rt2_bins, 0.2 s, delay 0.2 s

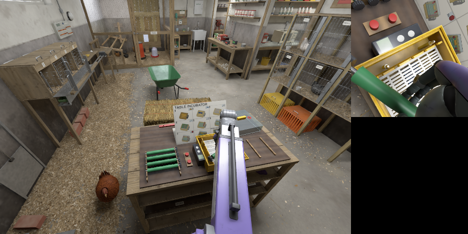R 474 -282 1029, -55 -21 -81, 79 19 -58, 19, tips 14 30 122, 23 64 123, 6 65 122, -8 28 64, -17 31 57. Base. Camera 38 145 1696, 75 -23 -62, -29 -96 0

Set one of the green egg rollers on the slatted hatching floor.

0 126 116 117 131 136 102 243 128 128 128 128 128 128 128 128 128 128 128 128 128 128 128 128 128 128
